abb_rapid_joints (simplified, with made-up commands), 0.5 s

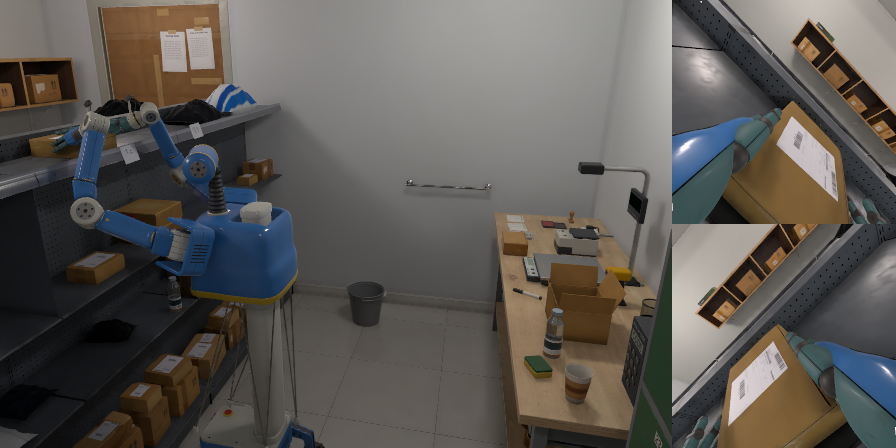R joints 103 42 -18 82 64 -96 126, 578 -37 940, 39 89 -23, 81 -45 -38, 29, tips 56 104 74, 29 143 97, 6 153 102. L joints 103 43 -19 83 62 -98 128, 580 49 940, 45 -86 -23, -77 -50 39, 29, tips 55 -104 74, 29 -143 97, 7 -153 103. Torso joints 667. Base. Camera -877 1727 1249, 24 -92 -32, -97 -25 -1
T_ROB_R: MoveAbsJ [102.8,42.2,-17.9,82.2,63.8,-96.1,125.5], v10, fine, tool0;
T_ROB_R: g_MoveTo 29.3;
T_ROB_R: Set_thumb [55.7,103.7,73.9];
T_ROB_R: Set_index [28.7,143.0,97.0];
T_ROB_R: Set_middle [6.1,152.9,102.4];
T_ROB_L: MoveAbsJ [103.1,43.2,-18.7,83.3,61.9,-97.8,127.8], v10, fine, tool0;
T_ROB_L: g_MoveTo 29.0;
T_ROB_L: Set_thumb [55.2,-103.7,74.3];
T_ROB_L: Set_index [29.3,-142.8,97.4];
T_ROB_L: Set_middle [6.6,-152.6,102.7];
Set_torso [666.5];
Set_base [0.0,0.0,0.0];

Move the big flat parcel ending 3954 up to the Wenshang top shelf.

T_ROB_R: MoveAbsJ [101.7,42.0,-15.9,81.0,66.5,-94.6,122.9], v20, fine, tool0;
T_ROB_R: g_MoveTo 11.7;
T_ROB_R: Set_thumb [55.8,103.8,74.6];
T_ROB_R: Set_index [23.7,129.2,110.0];
T_ROB_R: Set_middle [3.3,142.6,113.5];
T_ROB_L: MoveAbsJ [102.0,43.2,-16.7,82.4,64.5,-96.4,125.6], v20, fine, tool0;
T_ROB_L: g_MoveTo 11.1;
T_ROB_L: Set_thumb [55.9,-103.6,74.3];
T_ROB_L: Set_index [25.3,-127.8,110.9];
T_ROB_L: Set_middle [0.9,-142.7,112.6];
Set_base [-0.1,-0.1,0.0];
